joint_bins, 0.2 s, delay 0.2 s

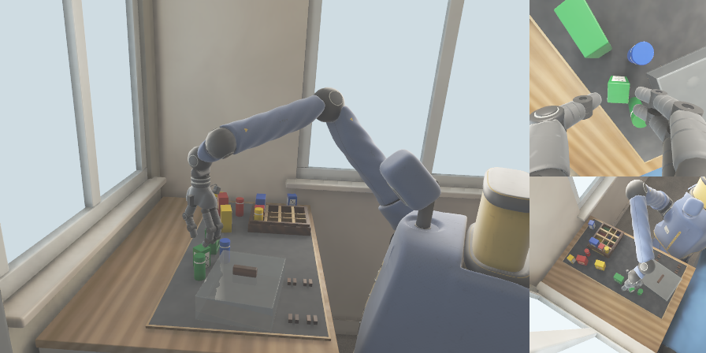R joints 142 -3 -118 88 -60 52 11, 687 208 121, 0 -1 -100, -99 15 -1, 52, tips 0 -37 176, 15 37 179, -15 37 178. Torso joints 291. Base. Camera -17 1051 672, 47 -83 -30, -86 -50 4

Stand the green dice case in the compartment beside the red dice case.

128 128 128 128 128 128 128 87 128 128 128 128 128 128 128 128 128 128 128 128 128
